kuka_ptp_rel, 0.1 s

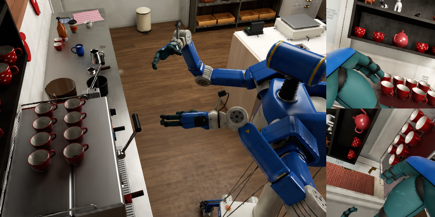R joints 66 31 1 94 -93 72 -80, 577 -26 1634, -23 96 17, 89 28 -37, 96, tips 15 -12 123, 21 106 124, 4 106 125. L joints 44 103 -4 127 63 -59 118, 540 268 1590, 72 -53 -45, -68 -67 -29, 61, tips 15 -9 124, 21 -85 125, 4 -85 125. Torso joints 827. Base. Camera 505 945 2257, 7 -73 -68, -100 -9 0

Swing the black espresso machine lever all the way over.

R: PTP_REL {A1 -0.03, A2 0.03, A3 0.06, A4 -0.03, A5 0.06, A6 0.03, A7 -0.05}
L: PTP_REL {A1 4.75, A2 -4.39, A3 -3.73, A4 -0.83, A5 -1.52, A6 -4.00, A7 -2.55}
L: GRIP(60.8)
